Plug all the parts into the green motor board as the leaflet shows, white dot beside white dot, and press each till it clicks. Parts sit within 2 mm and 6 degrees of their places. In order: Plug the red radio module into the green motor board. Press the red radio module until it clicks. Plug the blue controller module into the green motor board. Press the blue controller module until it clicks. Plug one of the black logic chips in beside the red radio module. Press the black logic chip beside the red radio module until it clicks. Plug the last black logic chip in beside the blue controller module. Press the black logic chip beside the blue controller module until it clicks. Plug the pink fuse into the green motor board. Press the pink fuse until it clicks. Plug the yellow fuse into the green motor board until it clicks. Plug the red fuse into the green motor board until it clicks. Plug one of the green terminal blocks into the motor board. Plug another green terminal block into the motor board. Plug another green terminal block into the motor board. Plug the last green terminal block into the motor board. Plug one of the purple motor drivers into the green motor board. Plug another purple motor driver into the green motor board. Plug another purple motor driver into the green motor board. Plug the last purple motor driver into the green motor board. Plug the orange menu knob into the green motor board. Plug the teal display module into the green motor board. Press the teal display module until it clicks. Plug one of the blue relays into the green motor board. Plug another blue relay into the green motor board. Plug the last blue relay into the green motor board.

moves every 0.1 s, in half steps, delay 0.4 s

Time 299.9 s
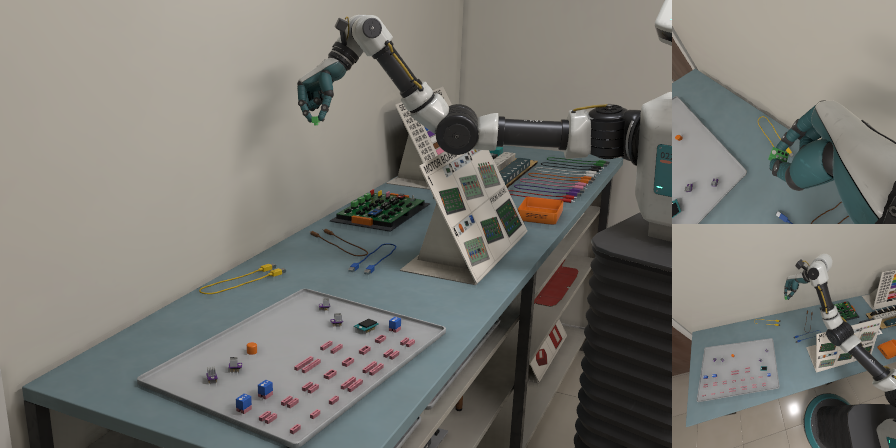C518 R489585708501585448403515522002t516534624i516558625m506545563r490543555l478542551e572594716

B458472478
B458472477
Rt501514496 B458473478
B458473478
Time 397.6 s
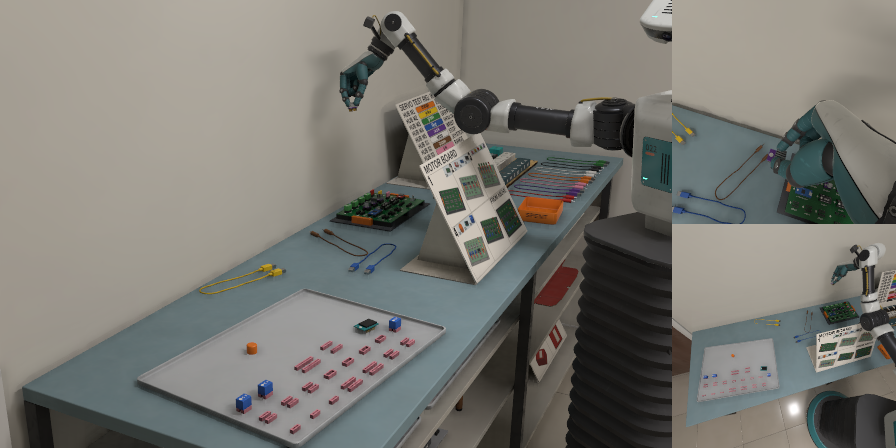C518 R513591786492587452417521551001t515536624i516559625m507545563r490543556l478542551e592592763

B474475493
B477477494
B479480495
B483484496
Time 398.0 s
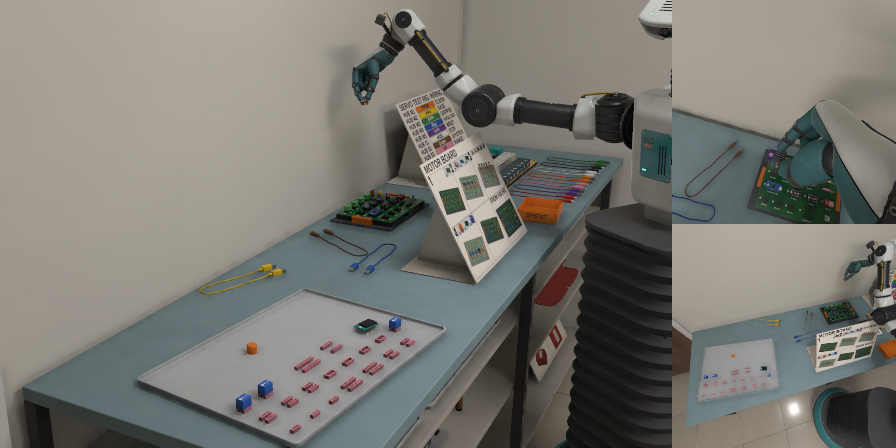C518 R522591807491587452418521553001t515536624i516559625m507545563r490543556l478542551e600592782

B487488497
B491491497
B495495498
hold
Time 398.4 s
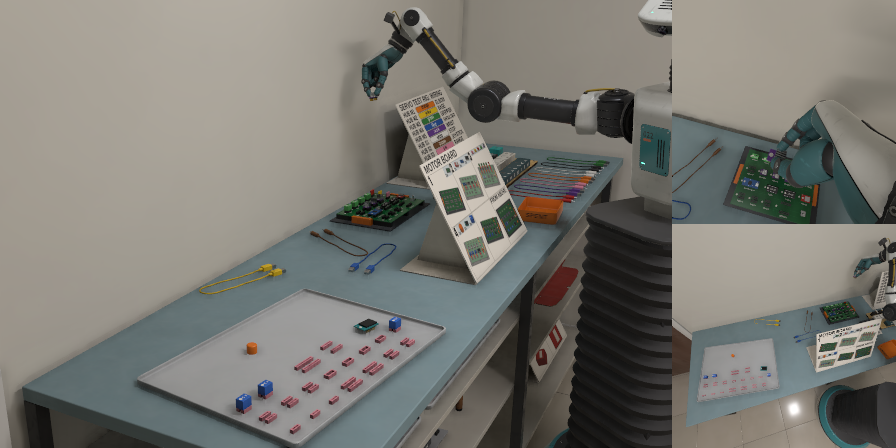C518 R529591823490587452419521555001t515536624i516559625m507545563r490543556l478542551e606592795

hold
hold
hold
hold
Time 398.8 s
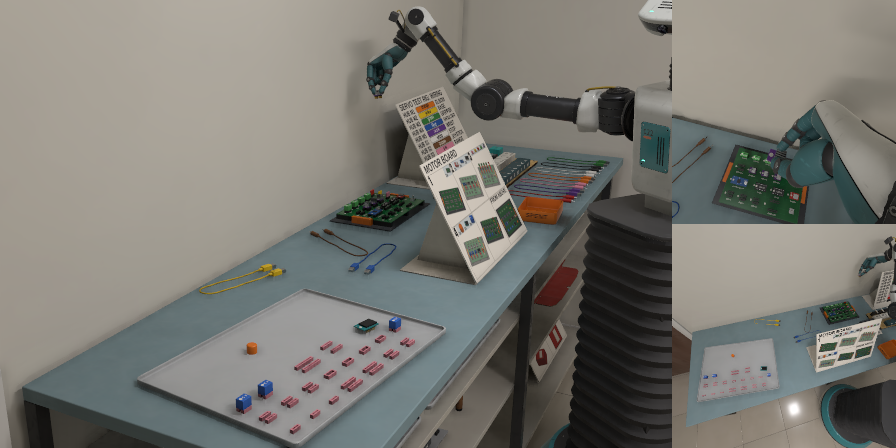C518 R531591828489587452419521555001t515536624i516559625m507545563r490543556l478542551e608592799

R512520516
R518546527501500499500t503514495
R514572526507500498500
R506582514511500499500
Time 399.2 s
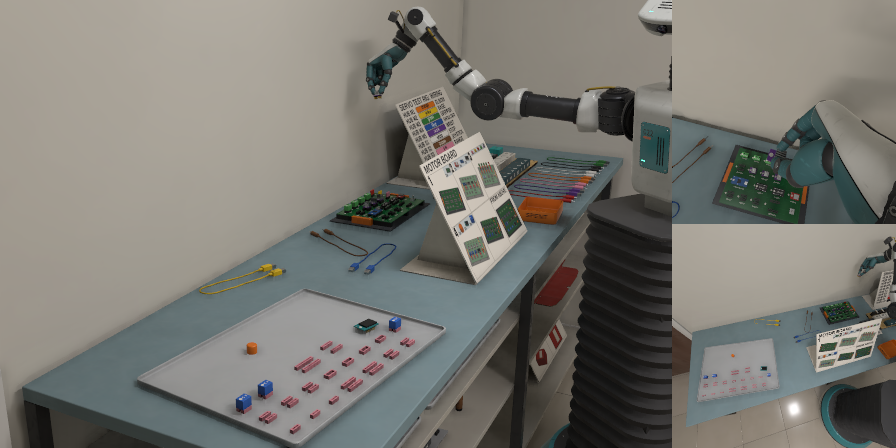C518 R531591828489587452419521555001t515536624i516559625m507545563r490543556l478542550e608592799

R490588491514500499500
R476594467517498499500
R465600447517498502500
R464602438516496506500
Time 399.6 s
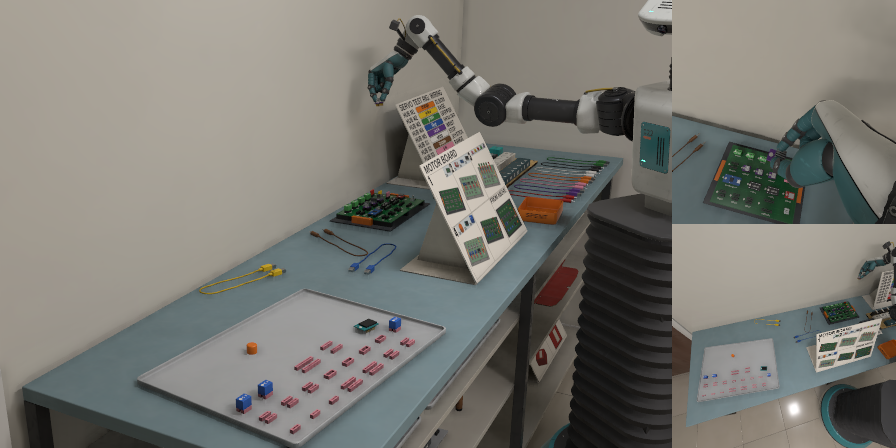C518 R532601832490589455419520556001t516536624i516559625m507545563r490543556l478542550e616602809

R469602436512496508500
R471600436510494509500
R477602433508494510500
R481602432506494511500
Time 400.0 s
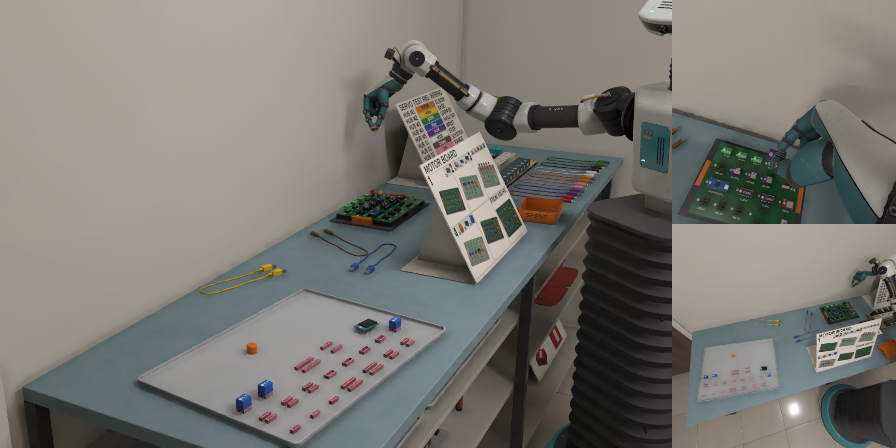C518 R526622825490593466419512557001t516536624i516559625m507545563r490543556l478542550e623612813

R488600435505494513500
R493594439502494513500
R499582450501494511500
R501566463500496508500
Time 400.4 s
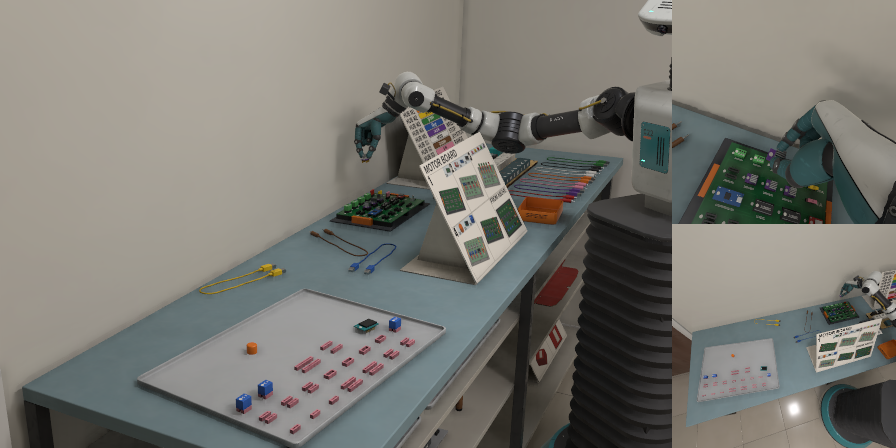C518 R521639815487594470416505554001t516536624i516559625m507545563r490543556l478542550e626623812

R502542480
R502518491
R503502497499500501500
Rt500514495
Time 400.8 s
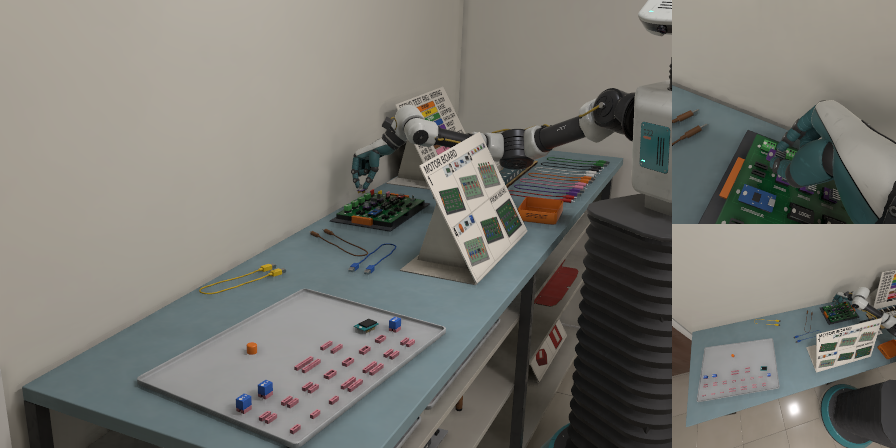C518 R519657804481594471414498551001t516536624i516559625m507545563r490543556l478542550e630633809

hold
hold
hold
R501494501
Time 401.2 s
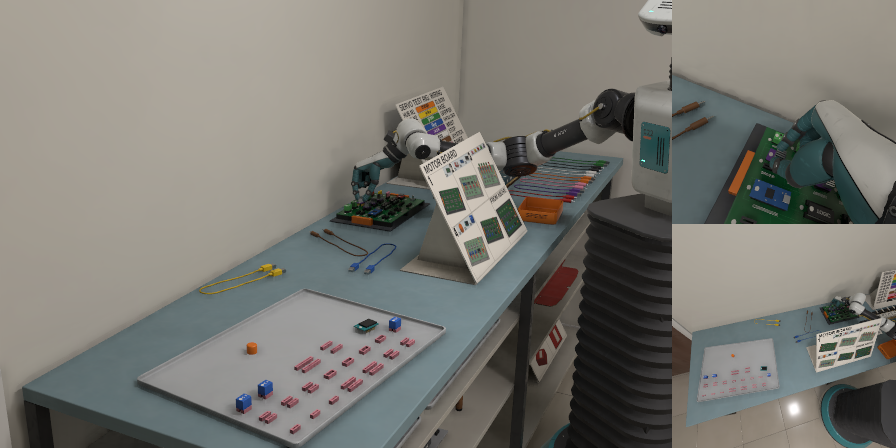C518 R519662802479593471414497551001t516536624i516559625m507545563r490543556l478542550e631634809

R500494500
hold
hold
R503496500
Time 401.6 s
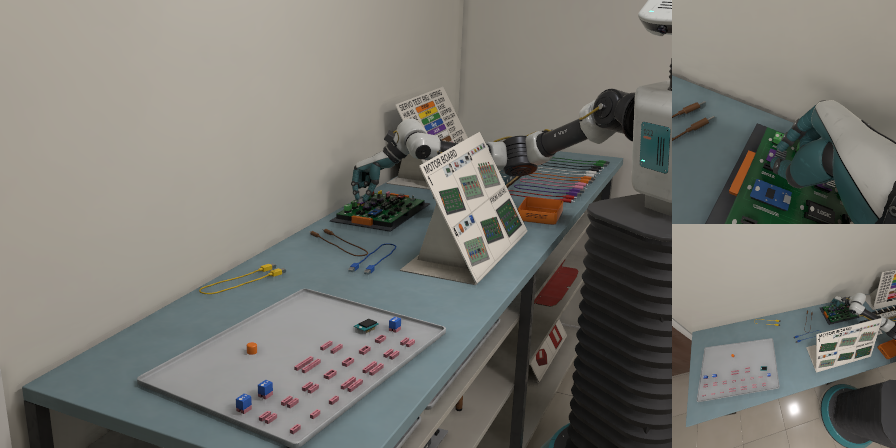C518 R519662802479593471414497551001t515536624i516559625m507545563r490543556l478542550e631634809

hold
R503498500
R504504498503500500500
R504512498
R503516497
R503514497501498501500
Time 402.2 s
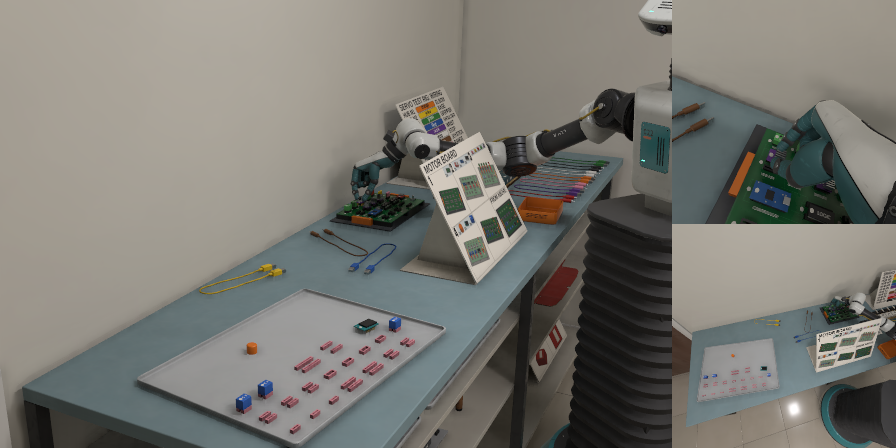C518 R519662803479593471414497551001t515536624i516559625m507545563r490543556l478542550e630634808

R503510497
R503506500
R503502500
R503502500
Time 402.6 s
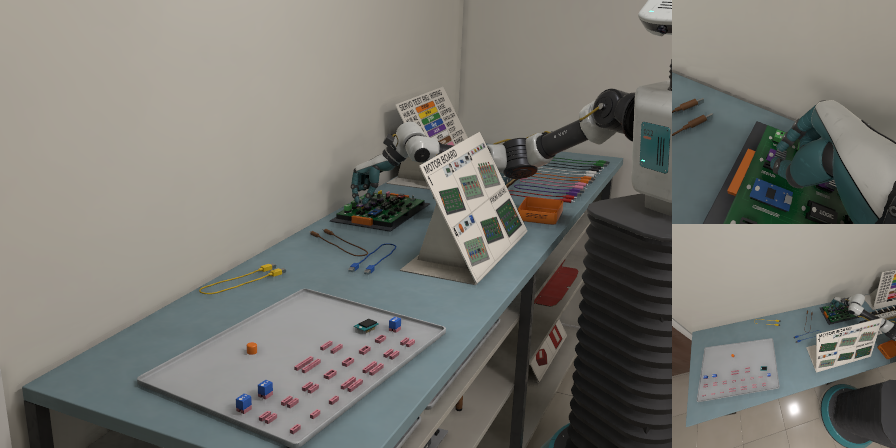C518 R519665802480594472414496550001t515536624i516559625m507545563r490543556l478542550e631636807

R504502498
R504502498
hold
hold
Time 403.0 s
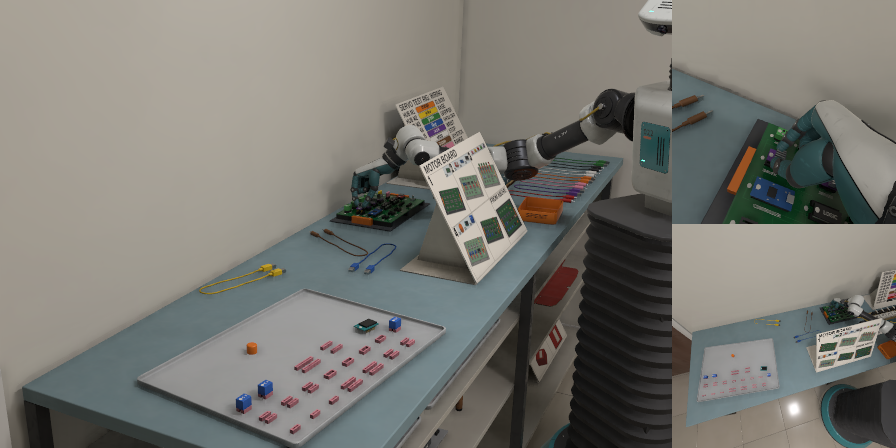C518 R519667803479594472413496550001t515536624i516559625m507545563r490543556l478542550e631637807

hold
R503498500
R503502500
R501504499
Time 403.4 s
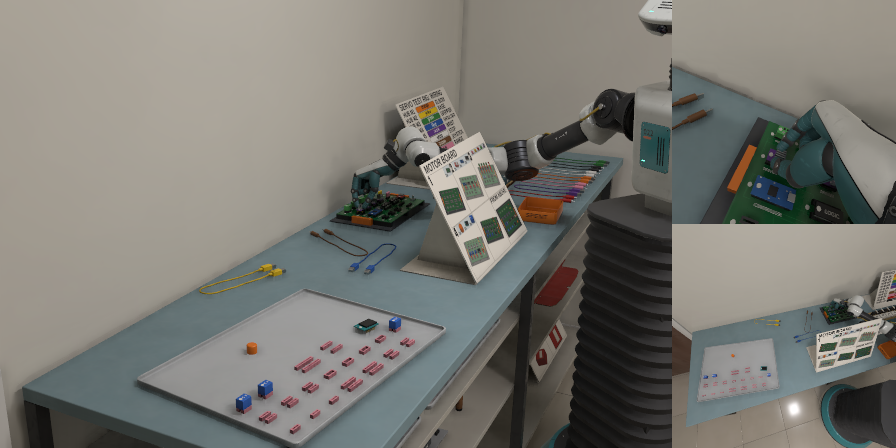C518 R519667802479594472413496550001t515536624i516559625m507545563r490543556l478542550e631637807

R501504499
R503504500
R503506500
hold
hold
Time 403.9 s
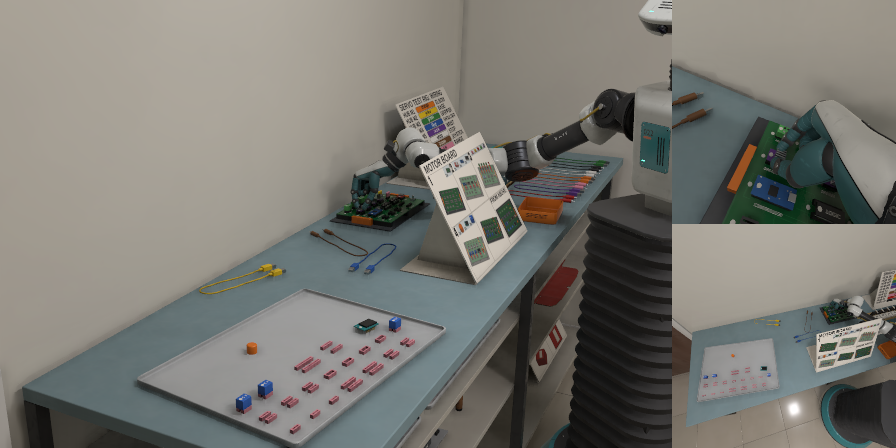C518 R519668802479594472413496550001t515536624i516559625m507545563r490543556l478542550e631638806

R503502500t501511497i502490497
R503500500t500504499i500497499
Rt500499500i500501500
R504498498t499497500i499503500
R504494498t500497500i500503500
R503484497
R503470497t500497500i500501500m500500501r500500501l500500501
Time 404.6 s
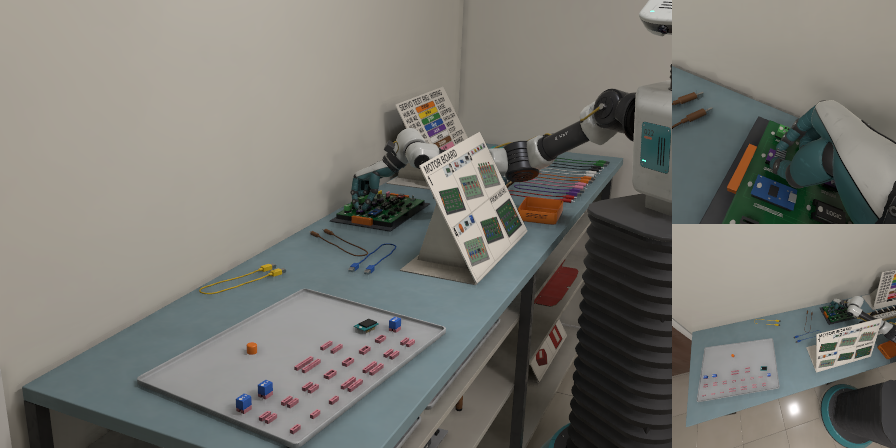C518 R519668803479594472413496550002t516535625i516559625m507545563r490543556l478542550e631638806

R504460498m500498504r500500503l500498504
R504448501i499501500m500497506r500499503l501497504
R503438503501500499500m500499505r500498507l501499503
R503418511503500497500m500500503r500499504l500500502
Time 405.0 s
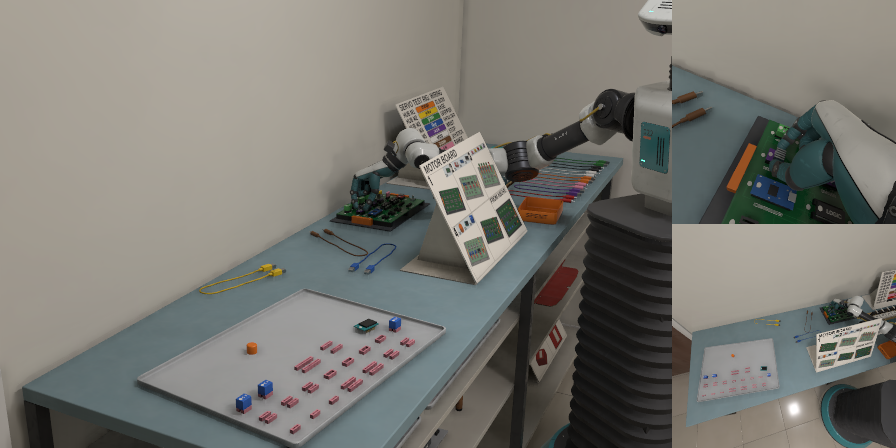C518 R519667803479594472413496550007t516532625i516562625m507545563r490543556l478542551e631637807

R505400518504500496500t499500500m500500502r500500504l500500502
R510386531504498493500m500500502r500500502
R513384539504496493500m500500502r500500502l500500502
R518384549502494491500m500500502r500500502
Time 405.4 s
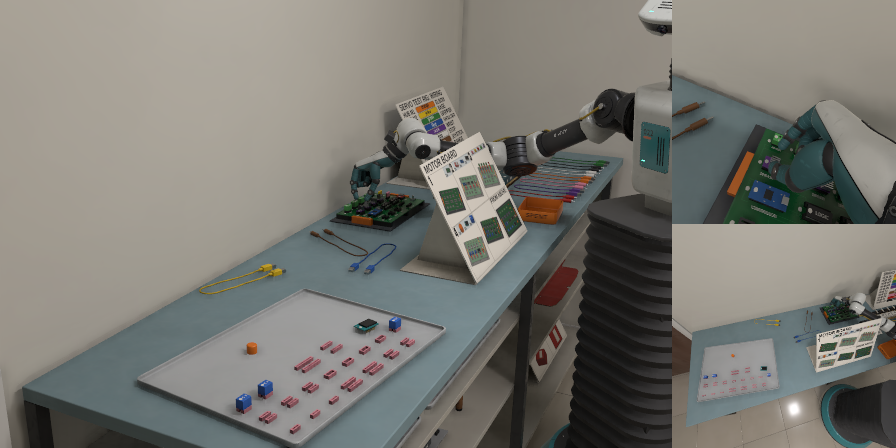C518 R519656803480594473413496550008t516530625i515564625m507543568r490541562l478540555e630632809

R521388554502494491500m500500502r500500502l500500502
R528390558501490490500m500500502
R534396558500486492500m499500502r500499501l501500501
R541396559495480493500m499500502l501500501
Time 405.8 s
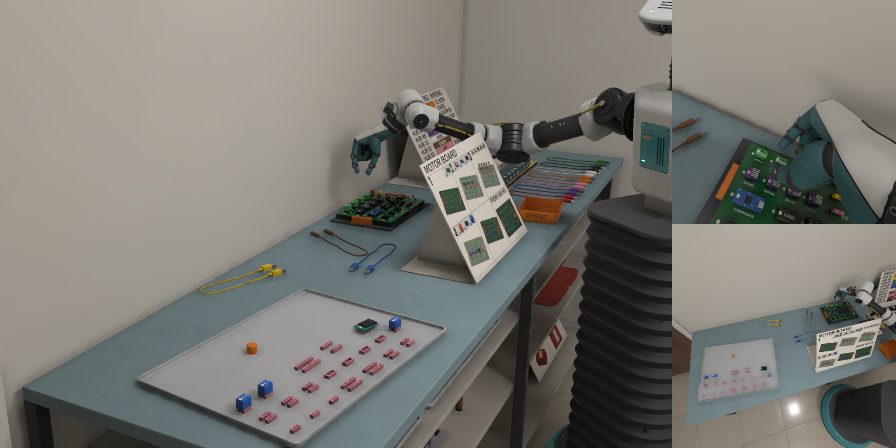C518 R520638809484595475413498549008t515530625i515564625m507543570r490541564l478540557e625621812

R544400556491476495500m500501502
R545406546489470498500
R537422528487464502500m500501501
R526434507490462505500
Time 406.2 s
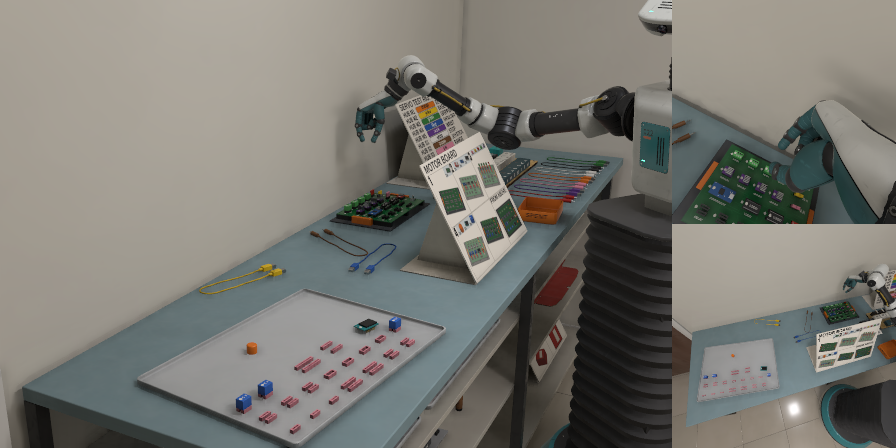C518 R526618820492596474409504542008t515530625i515564625m506543573r490540566l478540559e621611812

R518442489493462507500
R509450476495466509500
R504458474498472509500
R503474481499484504500
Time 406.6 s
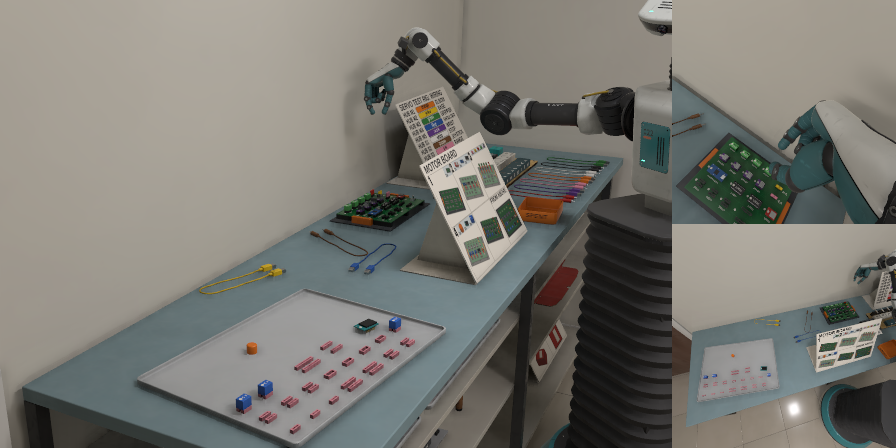C518 R533602828499594465403507522008t515530625i515564625m506544574r490540566l479540559e614599807

R504488490
R506496497500498500500
hold
hold
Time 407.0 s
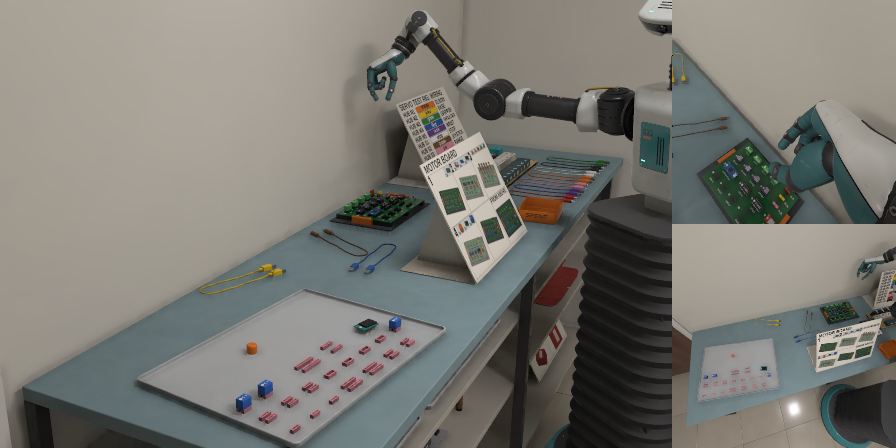C518 R534593825502593462400502501008t515530625i515564625m506544574r490540566l479540559e609591802

hold
hold
hold
R507500495
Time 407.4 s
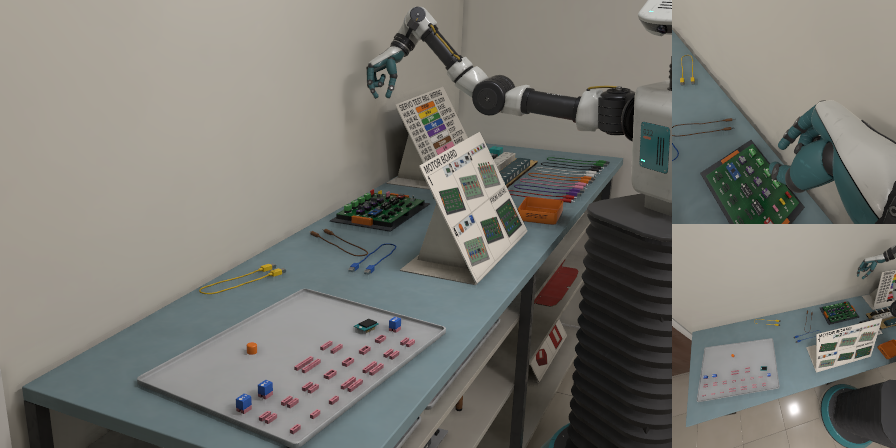C518 R534593824502593462400502499008t515530625i515564625m506544574r490540566l479540559e609590801

R508500494
hold
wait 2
Rt500499500i500502501
Rt500490502i500513503m499501512
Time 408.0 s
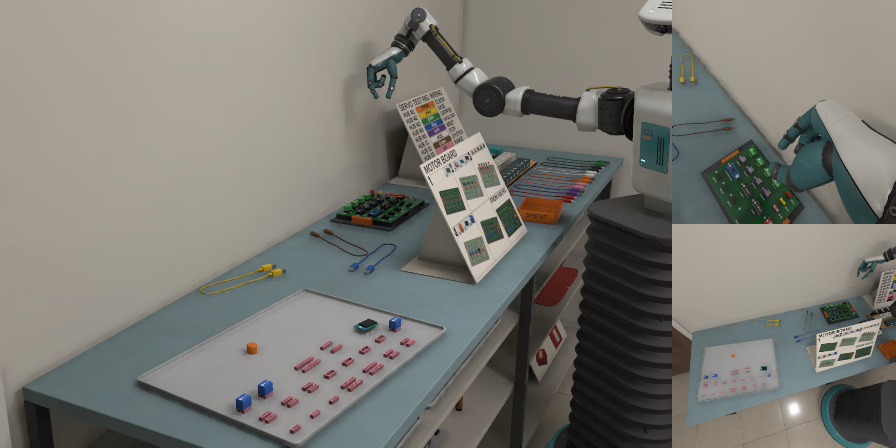C518 R534593824502593462400502499008t515530625i515564625m506544574r490540566l479540559e610591802

Rt500475502i503527502m498513533
Rt500464499i507534499m499543547
Rt501468496i506528496m499557537
Ri506516496m502544517
Rt500491498i503507498m502524502
Rm501511499
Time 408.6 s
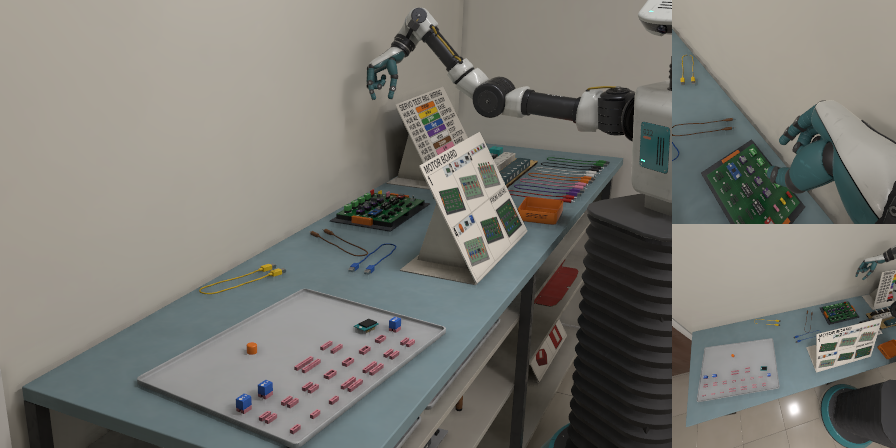C518 R534593824502593462400502500037t515514627i516583628m505548598r490540566l479540559e610591802

hold
Rm500503500
hold
B501501501
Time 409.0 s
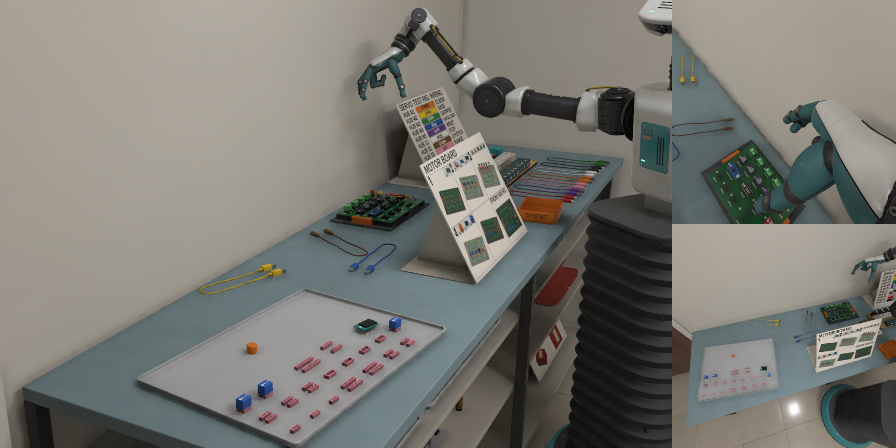C518 R534593824502593462400502500096t515488623i523606624m506602625r490540566l479540559e610591802

B506503504
R504496496 B512506509
B519510514
B525514518
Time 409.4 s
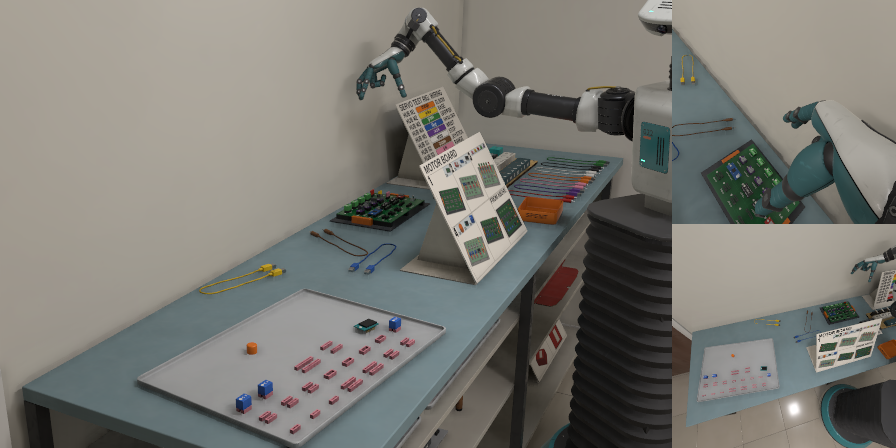C518 R534593824502593462400502499096t515488623i524606624m506606625r490540566l479540559e610591802

B530517522
B535520526
B540523530
B544526533
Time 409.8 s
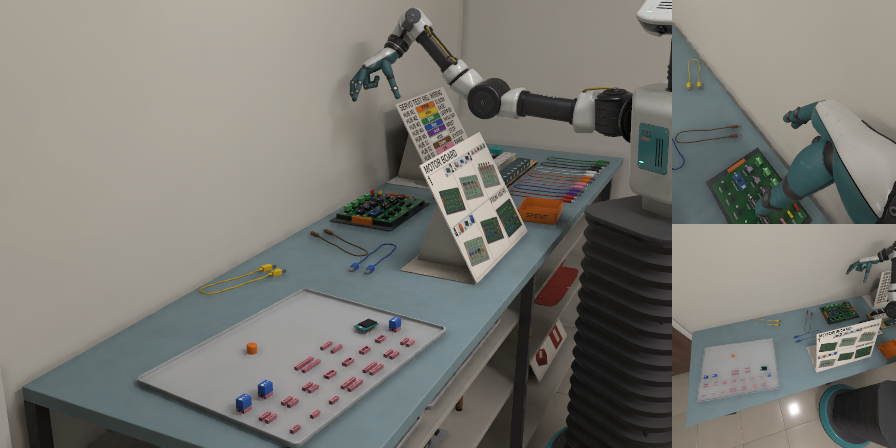C518 R525593812504593462400502496096t515488623i524606624m506606625r490540566l479540559e601591792

B547527535
B550529537
B551530538
B551530538
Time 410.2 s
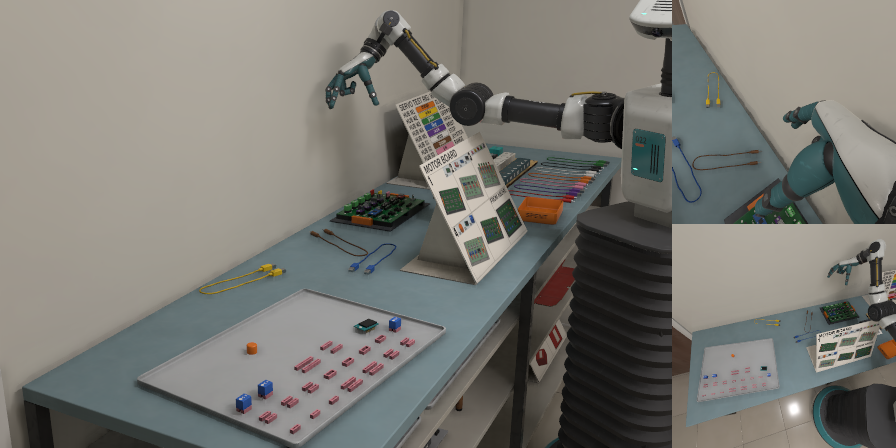C518 R507593781507593463401502487096t515488623i524606624m506606625r490540566l479540559e585591767

B551530538
B550529538
B549528537
B546527535
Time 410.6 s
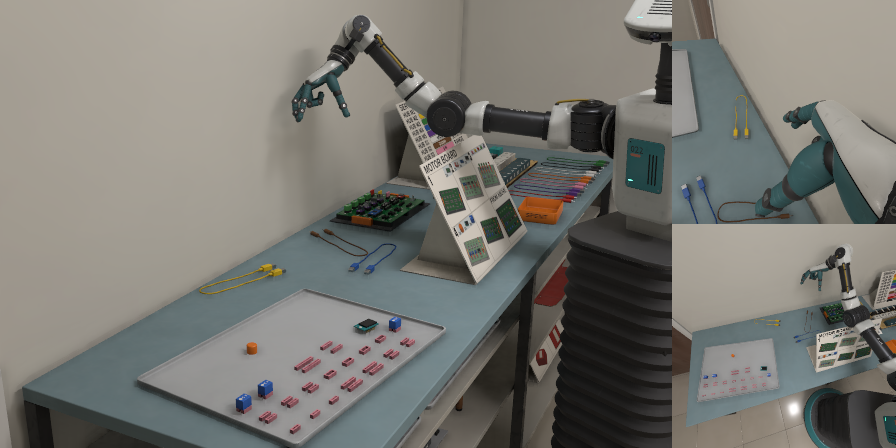C518 R485593732511593464403502475096t515488623i524606624m506606625r490540566l479540559e566591734

B543525532
B539522529
B534519526
B529517521
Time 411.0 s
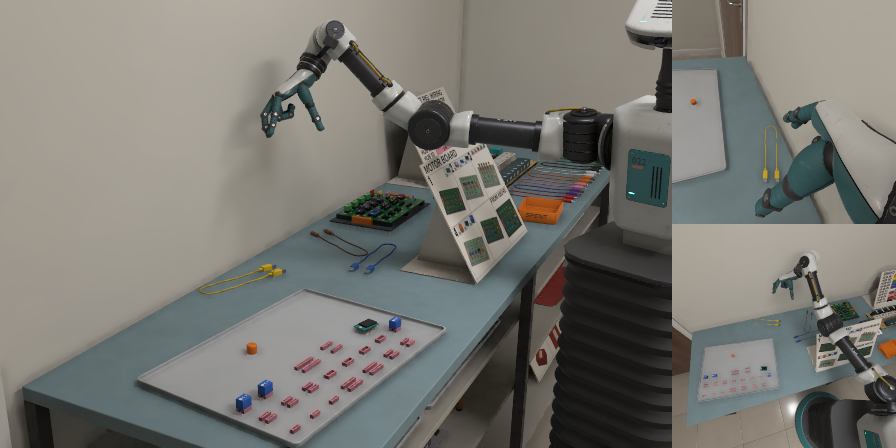C518 R471593691515593466406503465096t515488623i524606624m506606625r490540566l479540559e552591700

B523513517
B517509512
B510505508
hold
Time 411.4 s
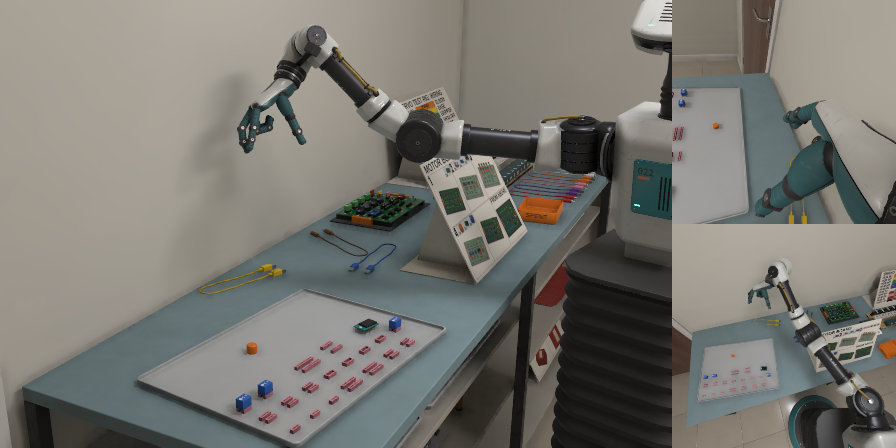C518 R465593664517593467409503459096t515488623i524606624m506606625r490540566l479540559e544591675

hold
hold
hold
hold
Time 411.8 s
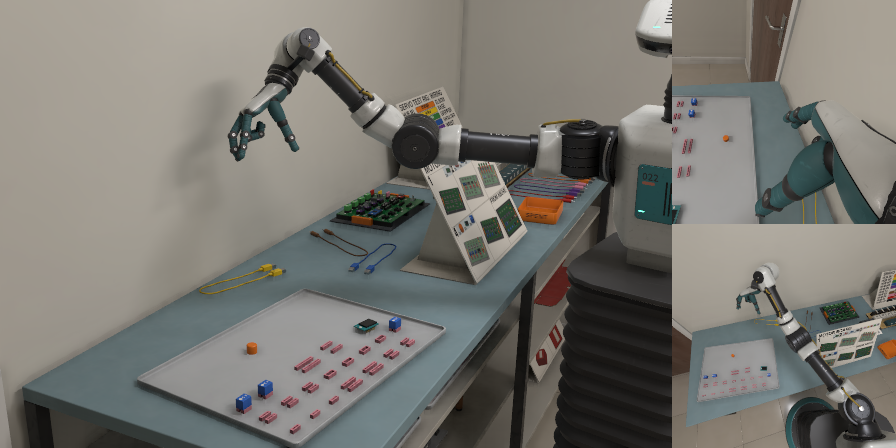C518 R463593653518593467410502457096t515488623i524606624m506606625r490540566l479540559e541591666

hold
hold
hold
R506500497t500501500i500499500m500499500
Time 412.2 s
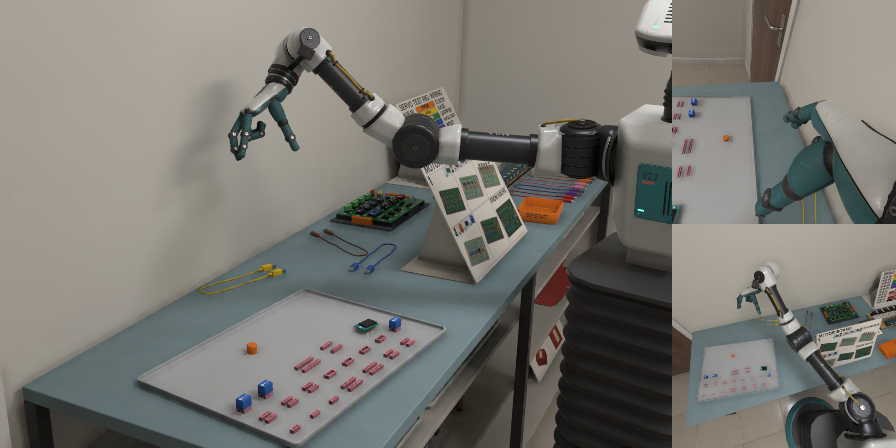C518 R463593654518593467410502457096t515488623i524606624m506606625r490540566l479540559e541591666

R499516477506502500500t500512501i500488501m500488500
R491536457513504501500i500486501
R484558434518504501500t500515501i500487500m500488500
R482572422520506502500t500513500i500488500m500488500
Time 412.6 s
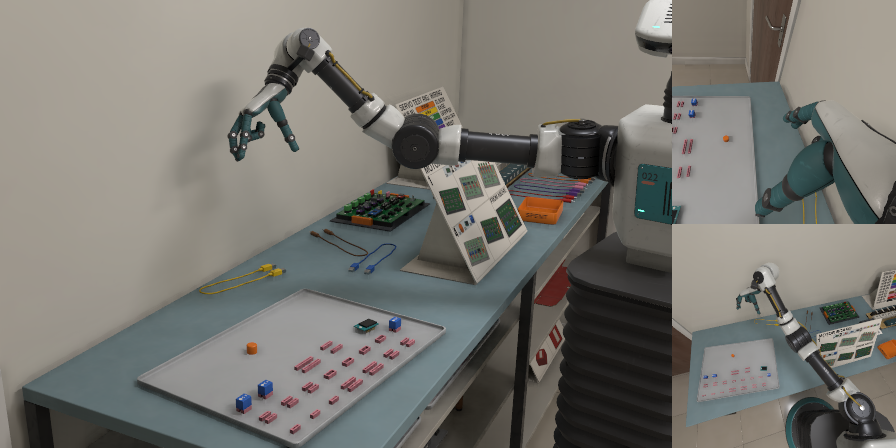C518 R463593654518593467410502457096t515488623i524606624m506606625r490540566l479540559e541591666

R482582416521506503500t500513500i500488500m500488500
R486588417520506505500t500513500i500487500m500488500
R490590421517506505500t500512500i500488500m500488500
R492592423516506506500t500510500i500488500m500488500
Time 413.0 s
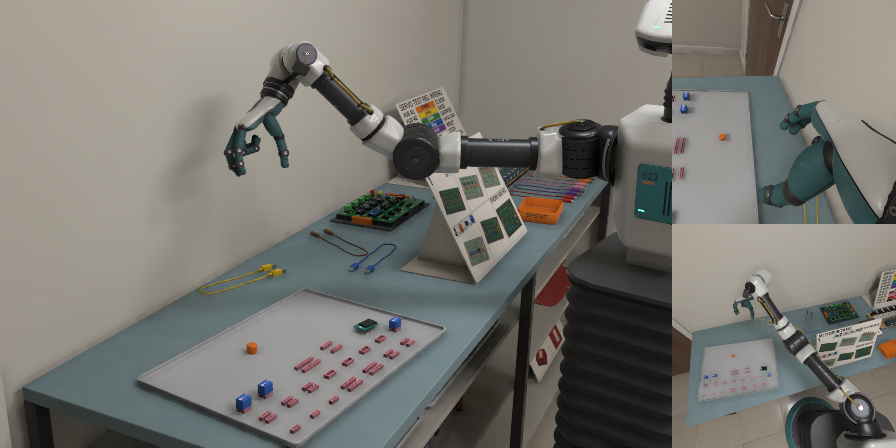C518 R460603644517595476409506460070t515505624i523589625m506591625r490540566l479540559e541598660

R496592424516506506500t500509500i500490500m500488500
R499594424515506508500t500508500i500495500m500495500
R503596425512506508500t500503500i500497500m500495500
R505598429510506509500t500503500
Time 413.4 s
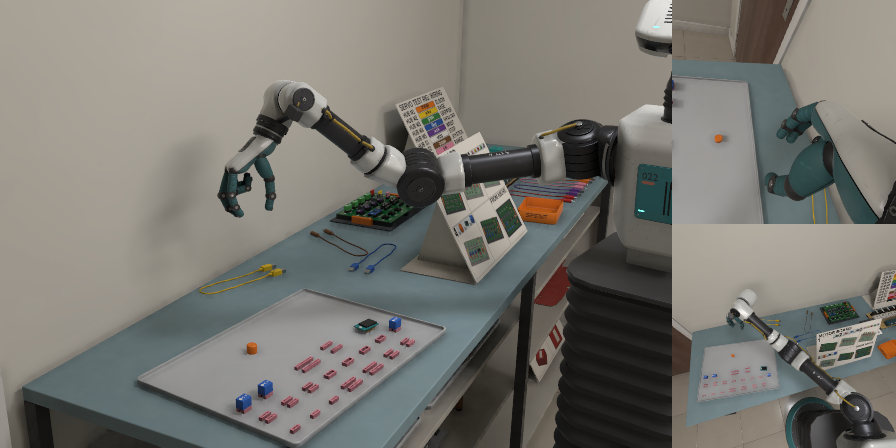C518 R457621629514598487407508465040t515519624i524573625m506575625r490540566l479540559e542610652

R508598432509506511500t501502499i500497499m500497499r500500499
R511600434508506512500t501500500i500499500m500499500r500501500
R514598440506504511500t500504499i500498499m500498499r500500499
R514592448505502510500t500509498i500496499m500496499r500500497l500500498
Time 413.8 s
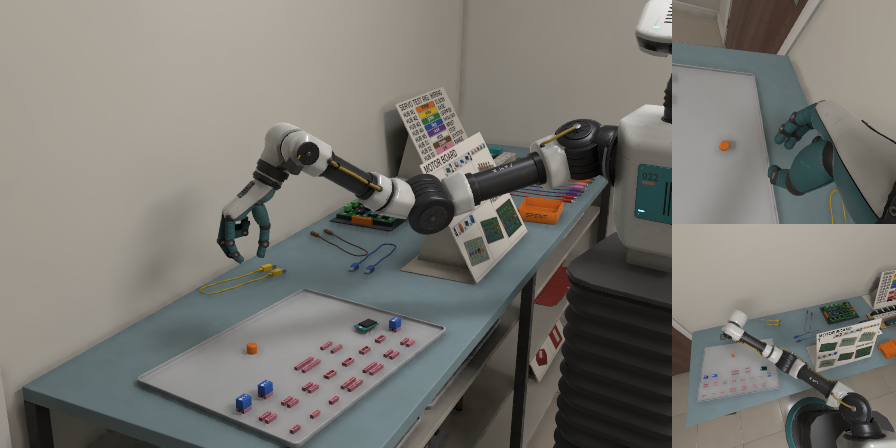C518 R456640615509599495405507469026t515526624i523567625m506568625r490540566l479540559e546622643

R510574466502502507500t500499500i500501500m500501500r499500500l500499500
R506556481500502506500t500497501m500501501r500500501
R505528494i500503501
R506510500
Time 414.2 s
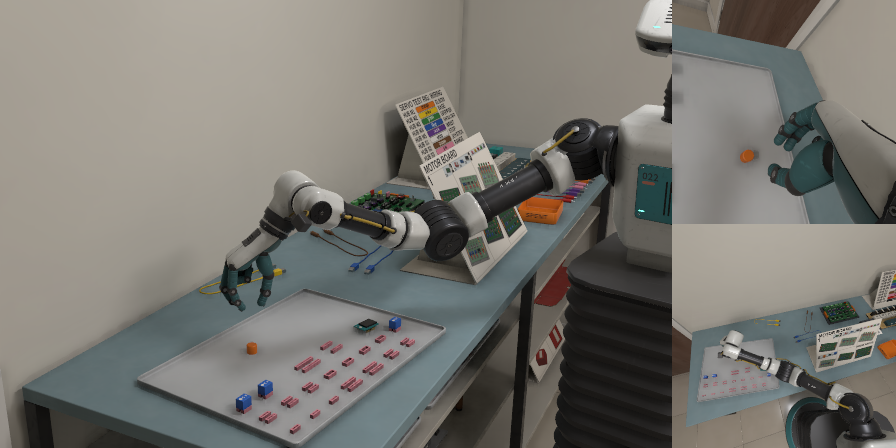C518 R457659603502600500404502472019t515530623i523564624m506565624r490540565l479540559e552633637

hold
hold
hold
hold
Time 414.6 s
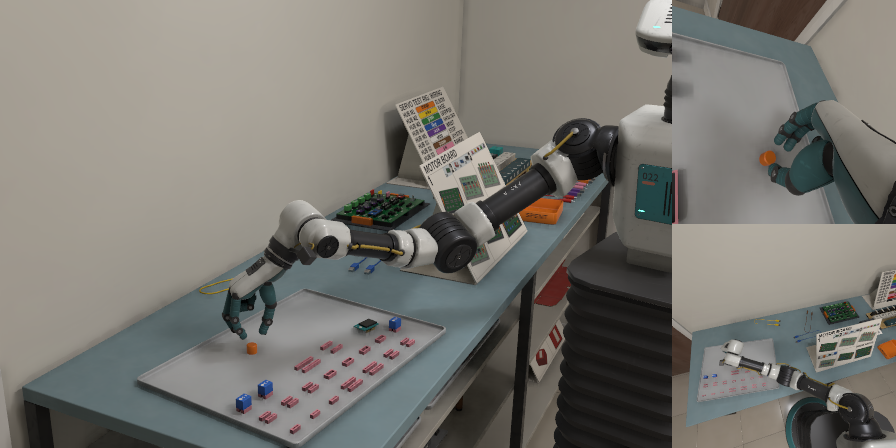C518 R458667601500600500404500473024t515527624i524566625m506566625r490540566l479539559e554637636

R501494499
R500494500
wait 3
R503510500
R503524500
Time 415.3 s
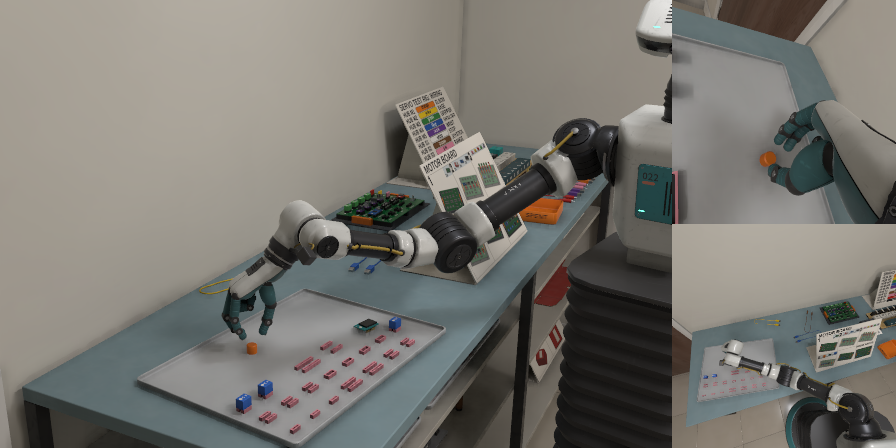C518 R457667601500600500404500473024t515527624i524566625m506566625r490540566l479539559e554636636

R504532501
R503524500
R504516501
R503512500
hold
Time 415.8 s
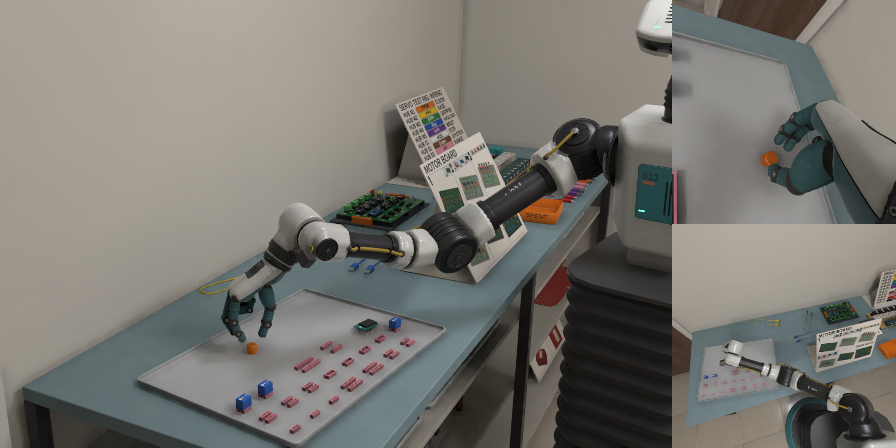C518 R457670601500600500404500473024t515527624i524566625m506566625r490540566l479539559e555637636

hold
hold
Rt500506500i500496500m500495500
hold
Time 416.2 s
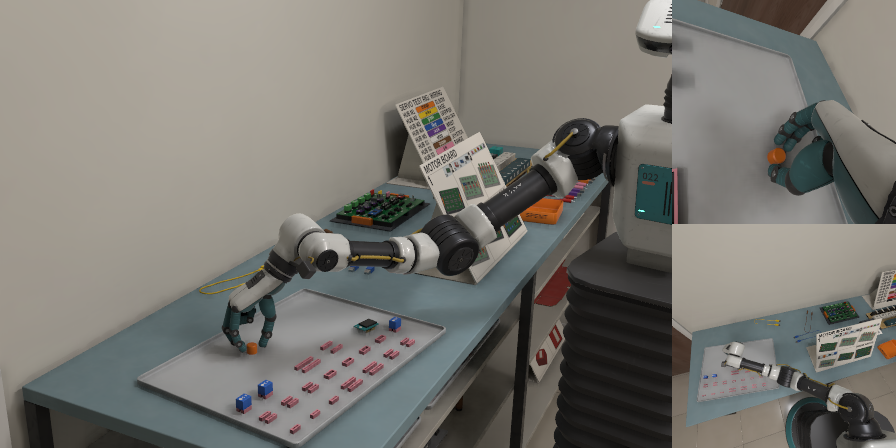C518 R457674601500600500404500473024t515527624i524566625m506566625r490540566l479539559e555638636

Ri500495500m500495500
Rt500505500i500495500m500495500
Rt500499500i500495500m500499500
R504496501t500504499i500499500m500498499
Rt501509497i499499499m500497498r500500498l500501498
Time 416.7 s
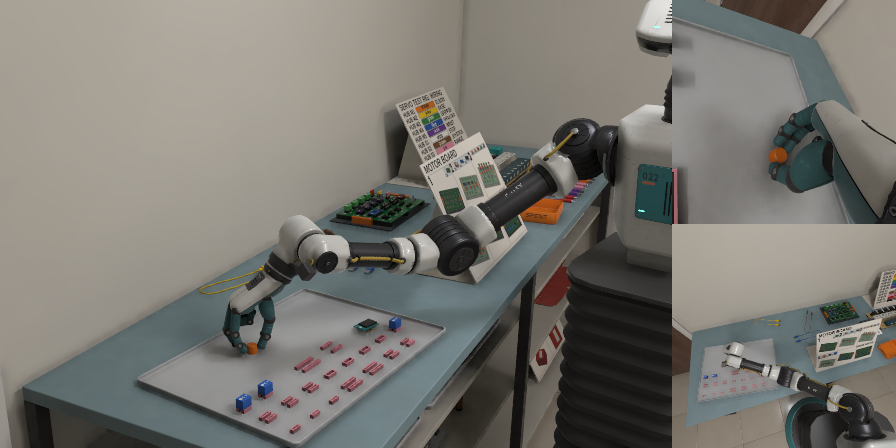C518 R457674600500600500404500473015t515532625i524562625m506562626r490540566l479539559e555638636

Rt501511497i499499499m500496498r500500497l501500497
Rt501508498m500497499l501501497
R503492500i500496499m500495498r500500497l501501497
R503486500t500507498r500500497
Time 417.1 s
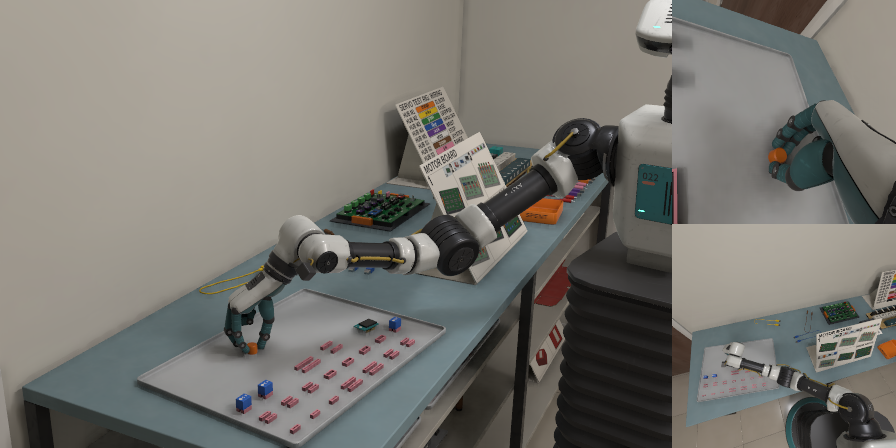C518 R457674601500600500404500473014t515532625i524561626m506561626r490540566l479539559e555638636

R503478500t500508498l500500498
R504470501r500500497l500500498
R503456503l500500498
R503440503r500501498l500501498
